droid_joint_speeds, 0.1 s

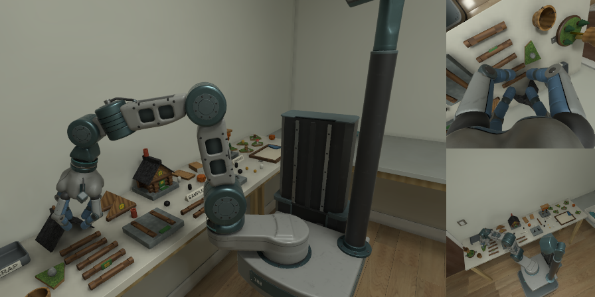R joints 58 -11 -1 107 2 54 22, 417 -440 160, 20 -25 -95, 30 -90 31, 36, tips 0 -27 157, 28 0 157, 0 28 157, -28 0 157. Torso joints 531. Base. Camera 637 256 562, -74 -59 -34, -61 79 -4

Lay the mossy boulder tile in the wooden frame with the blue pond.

[-0.14, 0.10, 0.98, -1.04, 0.00, 0.62, -0.04, 0.79, 0.000, 0.000, 0.000, 0.000, 0.000, 0.000, 0.000, 0.000, 0.000, 0.000, 0.000, 0.000, 0.000, 0.000, 0.000, 0.00]
